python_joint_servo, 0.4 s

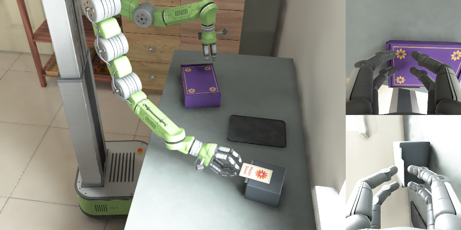R joints 50 12 3 65 85 -31 105, 569 -605 90, 89 -38 -25, -23 10 -97, 18, tips 18 -17 146, 18 16 146, -18 16 146, -18 -16 146. L joints -19 -4 63 51 130 132 -118, 532 53 155, 9 0 -100, 5 -100 0, 29, tips 18 22 147, 18 -23 147, -18 -22 147, -18 22 147. Torso joints 806. Base. Camera 314 -1572 1208, 2 75 -66, 100 -3 -1
right.servo_j([0.867, 0.210, 0.049, 1.143, 1.476, -0.535, 1.835])
right.gripper.move(0.018)
right.move_thumb(0.018, -0.017, 0.146)
right.move_index(0.018, 0.016, 0.146)
right.move_middle(-0.018, 0.016, 0.146)
right.move_ring(-0.018, -0.016, 0.146)
left.servo_j([-0.323, -0.071, 1.101, 0.888, 2.264, 2.309, -2.058])
left.gripper.move(0.029)
left.move_thumb(0.018, 0.022, 0.147)
left.move_index(0.018, -0.023, 0.147)
left.move_middle(-0.018, -0.022, 0.147)
left.move_ring(-0.018, 0.022, 0.147)
torso.move(0.806)
base.move(0.000, 0.000, 0.000)

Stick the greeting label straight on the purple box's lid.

right.servo_j([0.841, 0.305, 0.008, 1.050, 1.539, -0.495, 1.749])
right.gripper.move(0.017)
right.move_middle(-0.018, 0.017, 0.146)
right.move_ring(-0.018, -0.017, 0.146)
left.servo_j([-0.323, -0.073, 1.103, 0.890, 2.264, 2.309, -2.058])
left.move_index(0.018, -0.022, 0.147)
